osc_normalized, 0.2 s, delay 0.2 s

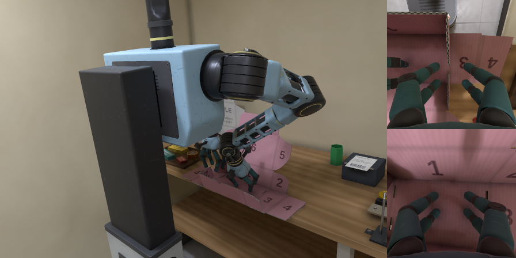R 378 3 828, 46 6 -89, 1 -100 -6, 45, tips 19 -31 131, 19 31 131, -19 32 131, -19 -31 131. L 373 153 867, 0 -1 -100, 7 100 -1, 42, tips 19 29 131, 19 -29 131, -19 -29 131, -19 29 131. Base. Camera -489 -631 1410, 66 68 -31, 69 -72 -10

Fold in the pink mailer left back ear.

[0.000, 0.000, 0.000, 0.000, 0.000, 0.000, 0.18, 0.000, 0.000, 0.000, 0.000, 0.000, 0.000, 0.000, -0.006, 0.000, 0.000, 0.000, 0.000, -0.001, -0.002, -0.011, -0.004, -0.016, 0.000, 0.29, 0.000, -0.016, 0.000, 0.000, 0.016, 0.000, 0.000, 0.015, 0.000, 0.000, -0.013, 0.000, 0.000, 0.000, 0.000]
